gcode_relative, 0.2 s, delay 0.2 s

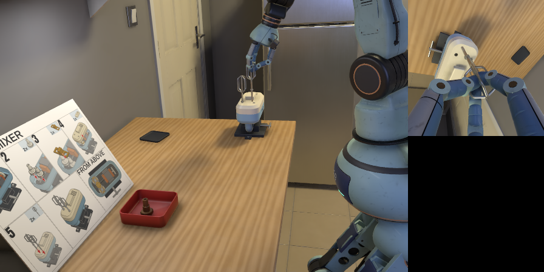R 292 -294 260, 36 -6 -93, 90 -23 37, 0, tips 0 -1 142, 7 2 145, -7 2 145. Base. Camera 327 1018 550, 10 -92 -37, -99 -8 -7

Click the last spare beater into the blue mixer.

G91 G1 X-0.4 Y-1.7 Z0.3 A0.0 B-0.3 C0.5 S16.6
